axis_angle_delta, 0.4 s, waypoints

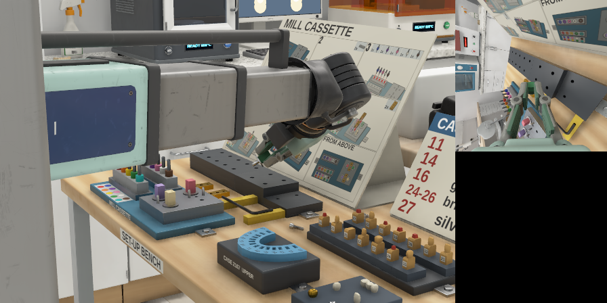R 441 -664 83, 81 -6 -59, -58 -30 -76, 11. Camera -529 -24 390, 84 -49 -25, -50 -86 -1

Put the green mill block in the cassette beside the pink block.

position: 2.5 0.2 0.2; rotation: -0.79 0.01 0.61 42.1; gripper: 0.0
